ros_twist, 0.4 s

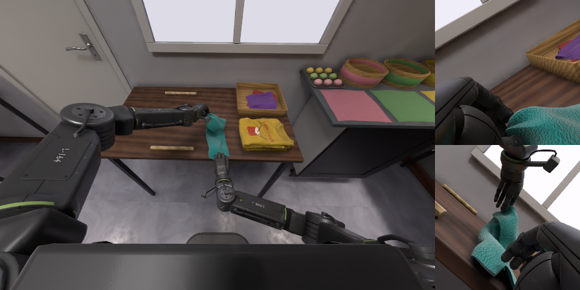R 457 3 785, 63 8 -78, 77 6 63, 44, tips 13 11 105, 18 68 106, 4 67 105, -11 68 102, -23 70 92. L 690 54 861, 28 -29 -92, -94 12 -32, 7, tips 14 -29 104, 18 -50 107, 3 -47 105, -11 -41 103, -23 -42 92. Base. Head 0 54. Camera 127 0 1383, 59 0 -81, 0 -100 0

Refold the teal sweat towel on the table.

right_twist: {linear: {x: 0.023, y: 0.007, z: -0.007}, angular: {x: -0.02, y: -0.02, z: 0.02}}
right_gripper: {position: 0.044}
right_thumb: {thumb_x: 0.000, thumb_y: 0.000, thumb_z: 0.000}
right_index: {index_x: 0.000, index_y: 0.000, index_z: 0.000}
right_middle: {middle_x: 0.000, middle_y: 0.000, middle_z: 0.000}
right_ring: {ring_x: 0.000, ring_y: 0.000, ring_z: 0.000}
right_little: {little_x: 0.000, little_y: 0.000, little_z: 0.000}
left_twist: {linear: {x: 0.000, y: 0.000, z: 0.000}, angular: {x: 0.00, y: 0.00, z: 0.00}}
left_gripper: {position: 0.000}
left_thumb: {thumb_x: 0.000, thumb_y: 0.000, thumb_z: 0.000}
left_index: {index_x: 0.000, index_y: 0.000, index_z: 0.000}
left_middle: {middle_x: 0.000, middle_y: 0.000, middle_z: 0.000}
left_ring: {ring_x: 0.000, ring_y: 0.000, ring_z: 0.000}
left_little: {little_x: 0.000, little_y: 0.000, little_z: 0.000}
cmd_vel: {linear: {x: 0.000, y: 0.000}, angular: {z: 0.000}}
head: {pan: 0.00, tilt: 0.00}
